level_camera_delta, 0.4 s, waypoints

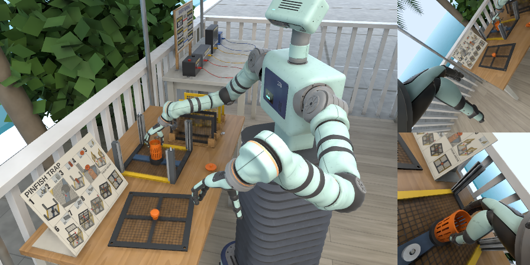R -230 872 1344, 0 100 0, -99 0 -16, 49, tips 13 9 105, 20 70 106, 5 71 105. L 35 503 522, 0 100 0, 85 0 -52, 81, tips 13 10 103, 18 -89 104, 3 -90 105. Base. Camera 972, -1 52 86, 100 2 0

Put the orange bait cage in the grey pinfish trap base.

R500505499500500500485t501521497i499489499m500489498 L500500500 B500500500
